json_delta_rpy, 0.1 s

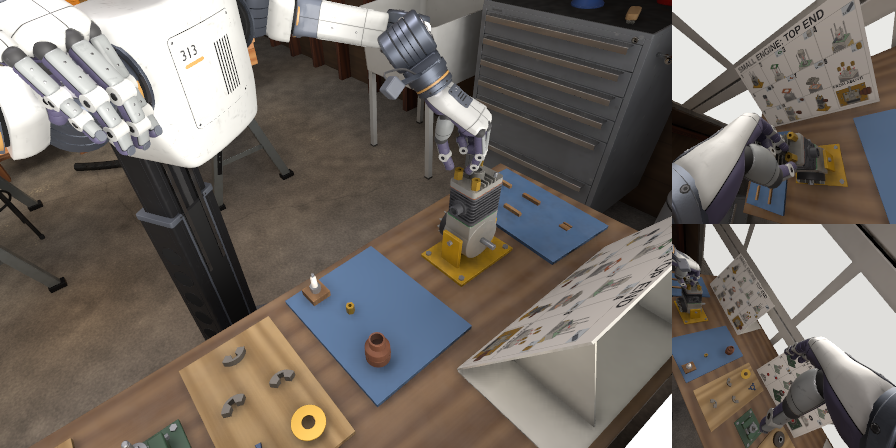R 292 -344 495, 0 0 -100, 100 0 0, 96, tips 15 -12 123, 21 106 124, 4 106 125, -13 107 122, -28 104 102. L 557 62 222, 0 0 -100, -100 9 0, 9, tips 15 -30 124, 15 -64 125, 6 -43 74, -10 -40 66, -21 -39 59. Base. Camera 659 -577 668, -37 65 -67, 91 41 -10

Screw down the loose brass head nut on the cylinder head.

{"left": {"position": {"x": -0.9, "y": 0.0, "z": -0.8}, "grip": 0.04, "thumb": {"thumb_x": -0.4, "thumb_y": -4.7, "thumb_z": -0.1}, "index": {"index_x": 0.1, "index_y": 2.8, "index_z": 0.1}}}
